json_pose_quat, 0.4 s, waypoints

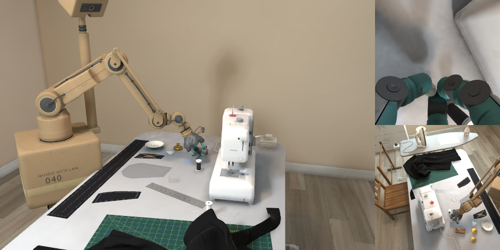R 359 629 51, 37 38 -84, 92 -29 27, 10, tips 0 -18 119, 10 6 116, -15 9 123. Camera 1688 -200 732, -83 47 -32, 49 87 -1
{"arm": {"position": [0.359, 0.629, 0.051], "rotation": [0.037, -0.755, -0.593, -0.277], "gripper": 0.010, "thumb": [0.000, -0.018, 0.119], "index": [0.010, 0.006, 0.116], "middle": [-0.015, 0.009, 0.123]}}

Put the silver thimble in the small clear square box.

{"arm": {"position": [0.359, 0.629, 0.061], "gripper": 0.000, "thumb": [0.000, -0.014, 0.117], "index": [0.009, 0.005, 0.117], "middle": [-0.008, 0.005, 0.119]}}
